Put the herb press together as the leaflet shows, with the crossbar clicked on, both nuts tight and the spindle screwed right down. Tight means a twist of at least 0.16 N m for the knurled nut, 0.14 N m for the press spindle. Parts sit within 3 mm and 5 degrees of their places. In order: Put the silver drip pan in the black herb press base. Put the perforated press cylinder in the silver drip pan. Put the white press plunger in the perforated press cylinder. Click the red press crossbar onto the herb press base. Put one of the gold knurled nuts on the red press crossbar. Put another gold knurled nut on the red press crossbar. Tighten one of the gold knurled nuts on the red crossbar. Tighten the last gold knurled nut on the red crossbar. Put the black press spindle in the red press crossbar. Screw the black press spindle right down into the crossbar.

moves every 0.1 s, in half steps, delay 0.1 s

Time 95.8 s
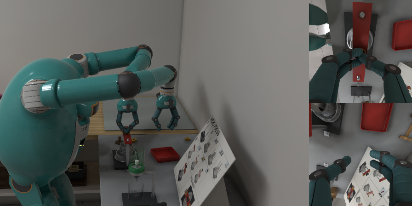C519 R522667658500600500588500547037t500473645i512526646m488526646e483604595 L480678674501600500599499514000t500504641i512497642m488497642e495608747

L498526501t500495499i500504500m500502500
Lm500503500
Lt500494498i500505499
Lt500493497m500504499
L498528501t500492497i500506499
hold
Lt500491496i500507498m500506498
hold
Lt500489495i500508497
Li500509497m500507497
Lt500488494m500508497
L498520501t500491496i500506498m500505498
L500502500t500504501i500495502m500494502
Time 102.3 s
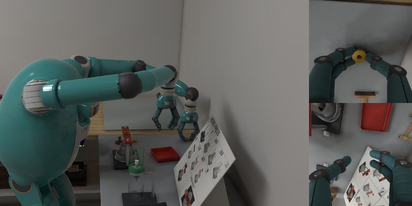C519 R522667658500600500588500547037t500473645i512526646m488526646e484604595 L556710736500600500599500514017t500517644i512482646m488484645e490630761

L493442480
L489428474
L485416469e495450506
L484416467
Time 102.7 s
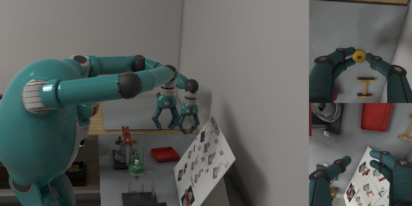C519 R522667658500600500588500547037t500473645i512526646m488526646e484604595 L555697733500600500599500513017t500517644i512482646m488484645e489623764

L485422469
L488440476
L493454483
L496476491
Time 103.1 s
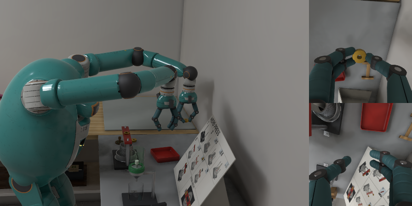C519 R522667658500600500588500547037t500473645i512526646m488526646e483603595 L551679726500600500599500513017t500517644i512482646m488484645e488613764

L498492497
hold
hold
B500500501
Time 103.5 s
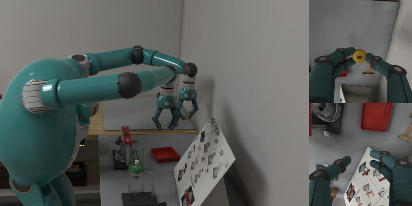C519 R522667658500600500588500547037t500473645i512526646m488526646e483603595 L550677725500600500599500513017t500517644i512482646m488484645e488613764

B499499508
B496498520
B493496535
L498498501 B491495548
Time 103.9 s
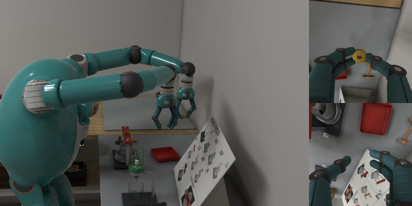C519 R521667665500600500585500552037t500473645i512526646m488526646e486603599 L545678733499600500598501519017t500517644i512482646m488484645e480613768

B489494558
B487493565
B486492569
B486492571
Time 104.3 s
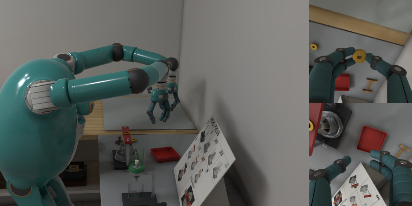C519 R514667683500600500576500566037t500473645i512526646m488526646e490603610 L527678754499600500594500535017t500517644i512482646m488484645e460613777

B487492570
B488492565
B489493557
Lt500482492i500518493m500512496 B491495546
